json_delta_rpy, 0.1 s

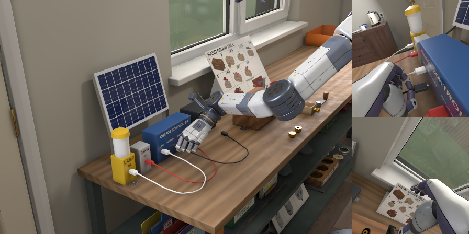R 593 61 511, 0 0 -100, 100 0 0, 96, tips 15 -12 123, 21 106 124, 4 106 125, -13 107 122, -28 104 102. L 548 545 37, 35 21 -91, 19 -97 -15, 0, tips 18 -36 106, 19 -53 108, 6 -45 65, -10 -42 58, -22 -41 53. Base. Camera -375 1526 751, 64 -66 -39, -73 -68 -4

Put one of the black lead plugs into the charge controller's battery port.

{"left": {"position": {"x": 1.0, "y": 0.1, "z": 0.0}, "rotation": {"roll": 0.0, "pitch": 0.0, "yaw": 0.3}}}
